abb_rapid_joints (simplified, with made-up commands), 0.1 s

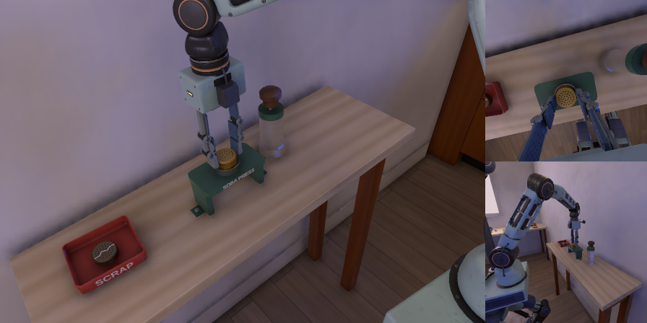R joints 9 31 49 92 -25 69 -144, 485 218 119, -1 -1 -100, 17 -99 1, 46. Torso joints 228. Base. Camera -41 432 597, 67 -32 -67, -49 -87 -8
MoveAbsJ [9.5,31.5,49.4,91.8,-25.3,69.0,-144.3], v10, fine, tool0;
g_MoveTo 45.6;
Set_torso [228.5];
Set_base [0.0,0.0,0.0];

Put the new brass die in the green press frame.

MoveAbsJ [9.4,31.7,49.3,92.2,-25.6,68.3,-144.2], v40, fine, tool0;
g_MoveTo 36.2;
Set_base [-0.1,-0.2,0.0];
